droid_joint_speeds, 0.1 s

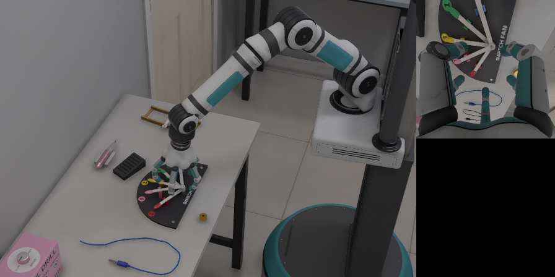R joints -40 40 85 -6 50 -83, 556 392 901, 11 -2 -99, -59 80 -8, 99, tips 0 -62 147, 52 -17 147, 33 45 147, -33 44 147, -53 -17 147. Torso joints 648. Base. Camera 118 1764 2300, 18 -74 -65, -97 -24 0

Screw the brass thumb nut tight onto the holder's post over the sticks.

[-0.04, -0.07, 0.11, 0.08, -0.12, -0.23, 0.49, 0.000, 0.026, 0.000, -0.032, 0.020, 0.000, -0.018, -0.026, 0.000, 0.019, -0.027, 0.000, 0.029, 0.010, 0.000, 0.000, 0.000, 0.000, 0.00]
